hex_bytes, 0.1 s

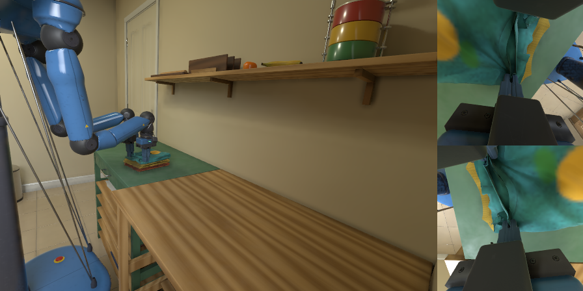R -370 333 1069, -4 100 6, 57 -3 82, 3. L -482 331 1135, 7 100 -2, -56 3 -82, 4. Base. Camera 397, 2 21 98, 100 -8 0

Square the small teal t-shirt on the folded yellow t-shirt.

8007FF7DF7CB8087FDFFF7F88087E883C818801FFF800800800
